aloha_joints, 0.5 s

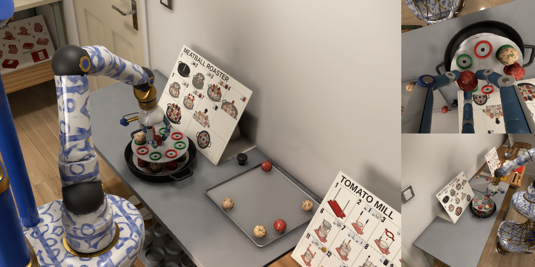R joints -70 21 -41 115 13 43 -25, 416 226 147, 13 -2 -99, 67 74 7, 33, tips 0 -25 146, 21 12 146, -21 12 146. Torso joints 514. Base. Camera -262 -990 1235, 46 65 -61, 82 -58 0
[-1.219, 0.372, -0.709, 2.009, 0.226, 0.756, -0.428, 0.24, 0.000, -0.025, 0.146, 0.021, 0.012, 0.146, -0.021, 0.012, 0.146, 0.514, 0.000, 0.000, 0.000]

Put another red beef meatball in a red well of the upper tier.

[-1.365, 0.360, -0.730, 1.995, 0.211, 0.795, -0.299, 0.13, 0.000, -0.016, 0.143, 0.009, 0.006, 0.141, -0.009, 0.006, 0.141, 0.514, 0.000, 0.000, 0.000]
